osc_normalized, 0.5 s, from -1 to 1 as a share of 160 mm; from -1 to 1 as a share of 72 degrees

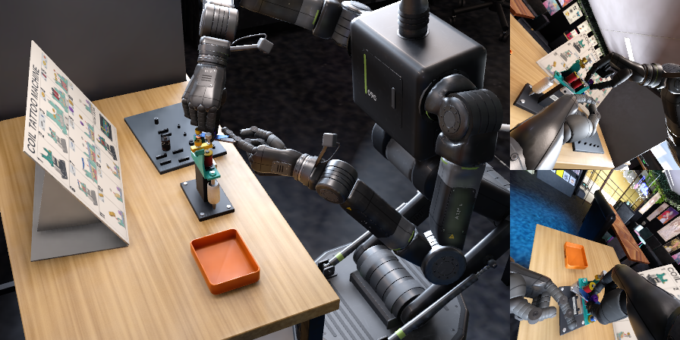R 519 -6 1014, 3 1 -100, 63 78 3, 2, tips 15 35 124, 16 58 125, 6 45 65, -10 42 58, -22 41 53. L 416 -34 976, 0 -99 13, -100 0 -2, 0, tips 33 -78 95, 29 -110 121, 6 -40 64, -10 -38 59, -22 -38 54. Base. Camera 916 1040 1798, -34 -71 -62, -90 43 0

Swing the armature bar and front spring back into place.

[0.047, 0.035, 0.000, 0.001, 0.007, -0.270, 0.99, 0.000, 0.000, 0.000, 0.000, 0.000, 0.000, 0.000, 0.000, 0.000, 0.000, 0.000, 0.000, 0.000, 0.000, 0.000, 0.000, 0.000, 0.000, 0.000, 0.000, 0.000, 1.00, 0.000, 0.000, 0.000, 0.000, 0.000, 0.000, 0.000, 0.000, 0.000, 0.000, 0.000, 0.000, 0.000, 0.000, 0.000, 0.000, 0.000, 0.000]
